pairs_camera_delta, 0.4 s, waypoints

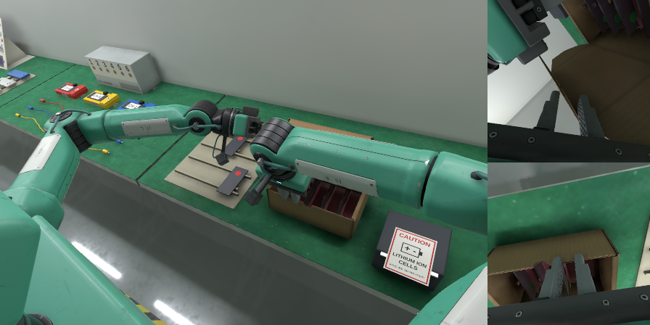R 112 80 701, 27 55 79, -84 -27 47, 18. L 103 -70 688, 98 18 -11, 14 -16 98, 26. Base. Camera 1449, -16 -71 -69

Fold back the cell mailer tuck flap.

R: position x=+0 y=+3 z=+3 rotation rx=-0.3 ry=-0.1 rz=+0.1 | L: position x=+3 y=+5 z=+9 rotation rx=+9.3 ry=+1.2 rz=-1.3 grip=-1 | base forward=+0 left=+0 turn_left=+0.0
